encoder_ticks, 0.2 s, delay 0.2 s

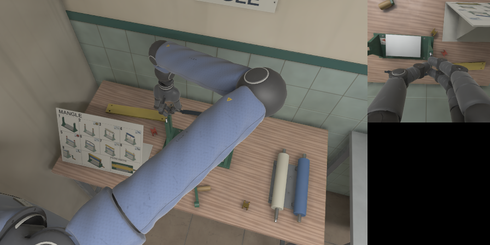R joints 101 33 -117 103 -67 5 65, 757 -166 1060, 0 2 -100, -6 100 2, 0, tips 0 -7 176, 15 7 178, -15 7 178. Torso joints 900. Base. Camera 104 -502 2125, 49 20 -85, 34 -94 -2
3197,2423,716,3217,1290,2101,2791,0,0,-7,176,15,7,178,-15,7,178,900,0,0,2048

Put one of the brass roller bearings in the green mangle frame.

3203,2435,708,3248,1294,2095,2715,0,0,-12,176,15,10,178,-15,11,178,900,0,0,2048
